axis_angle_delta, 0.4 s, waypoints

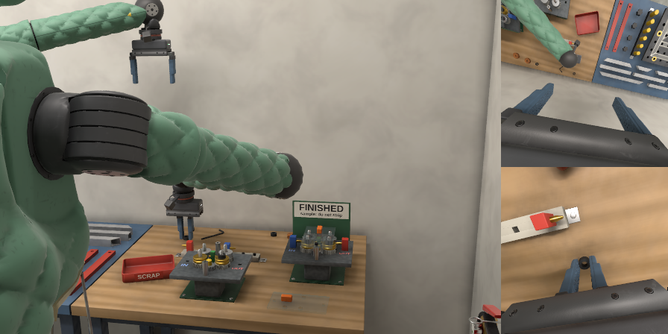R 880 -98 36, 0 0 -100, 1 100 0, 19. L 901 -16 539, 0 0 -100, 0 100 0, 110. Base. Camera -766 -657 718, 95 19 -26, 19 -98 -3

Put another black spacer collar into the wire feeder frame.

right position: -11.7 -5.6 7.6; rotation: -0.09 0.99 -0.07 0.2; gripper: 0.0
left position: -0.1 -0.1 0.0; rotation: 0.56 -0.83 0.05 0.1
base: 0.0 0.0 0.0
